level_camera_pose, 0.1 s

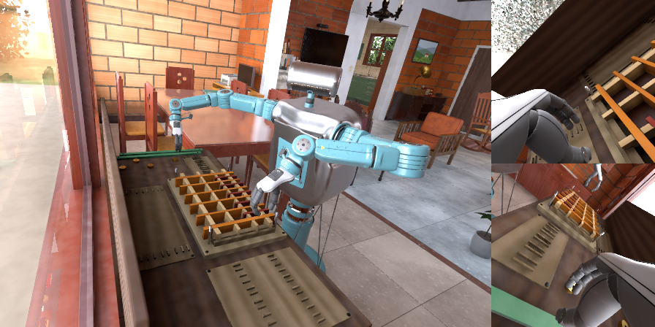R -296 548 1367, 0 100 0, 25 0 -97, 34, tips 15 22 124, 24 71 125, 7 71 125. L 116 454 711, 0 100 0, 82 0 57, 40, tips 15 -19 124, 23 -74 125, 6 -74 125. Base. Camera 586, 5 40 92, 99 -13 0
R426637592500600500525500403034t500500500i500500500m500500500 L529614428500600500582500557040t500500500i500500500m500500500 B500500500

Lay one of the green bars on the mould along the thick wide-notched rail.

B490446547
